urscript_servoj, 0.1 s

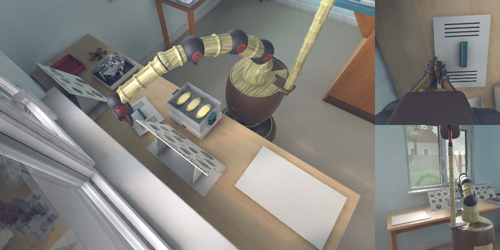R joints 16 51 13 46 -14 67 82, 801 -277 800, -2 -23 -97, -100 3 1, 0. Torso joints 55. Base. Camera 851 485 1780, -25 -45 -86, -76 64 -11
servoj([0.2705, 0.8969, 0.2315, 0.8036, -0.2457, 1.1651, 1.4257])
rq_move(255)
set_torso([0.055])
set_base([0.000, 0.000, 0.0000])

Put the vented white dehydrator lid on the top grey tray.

servoj([0.2778, 0.7755, 0.2662, 0.9040, -0.2458, 1.1517, 1.4214])
rq_move(178)
